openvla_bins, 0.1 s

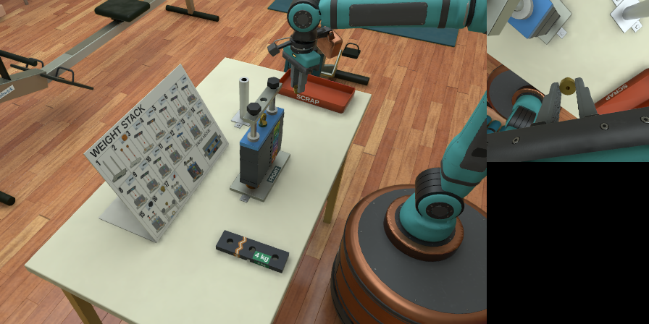R 159 -223 1204, 0 71 71, -51 -61 61, 22. Base. Camera 914, 0 -71 -71

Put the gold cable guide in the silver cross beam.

124 121 107 128 126 126 1 128 128 128
